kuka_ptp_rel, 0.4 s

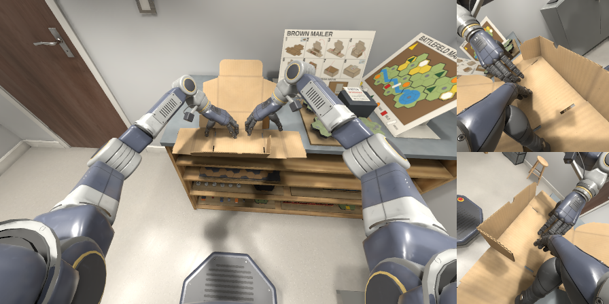R joints 18 77 -62 49 85 -91 -64, 595 -111 899, 1 -21 -98, -2 98 -21, 96, tips 15 -15 121, 21 108 123, 4 110 124, -13 110 120, -27 102 104. L joints 18 69 -58 49 88 -82 -67, 595 65 864, 1 -2 -100, -1 100 -2, 96, tips 15 14 122, 21 -106 124, 4 -107 123, -13 -110 120, -28 -107 100. Torso joints 511. Base. Head 3 51. Camera 108 5 1366, 62 4 -78, 6 -100 0

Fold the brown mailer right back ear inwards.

R: PTP_REL {A1 -7.45, A2 5.44, A3 1.69, A4 -16.75, A5 0.29, A6 -0.56, A7 -7.79}
L: PTP_REL {A1 0.03, A2 -0.01, A3 -0.01, A4 0.08, A5 -0.01, A6 0.00, A7 0.05}
